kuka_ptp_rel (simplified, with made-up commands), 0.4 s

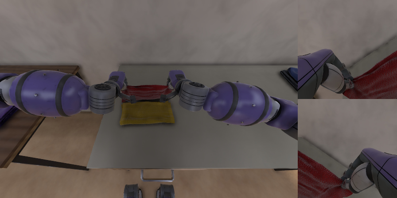R joints 89 48 -80 129 4 -79 82, 540 -105 916, 45 2 -89, 89 3 45, 0, tips 15 39 125, 22 51 126, 3 49 125, -12 47 122. L joints 115 48 -109 131 8 -81 102, 532 121 916, 45 1 -89, -89 -3 -45, 0, tips 17 -40 124, 22 -54 126, 7 -49 125, -13 -47 121. Torso joints 390. Base. Head 0 52. Camera 175 0 1263, 62 0 -78, 0 -100 0

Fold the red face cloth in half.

R: PTP_REL {A1 -2.71, A2 0.80, A3 -1.25, A4 2.63, A5 -3.64, A6 -1.49, A7 1.52}
L: PTP_REL {A1 -2.34, A2 0.14, A3 -1.47, A4 2.32, A5 -3.48, A6 -2.59, A7 1.63}
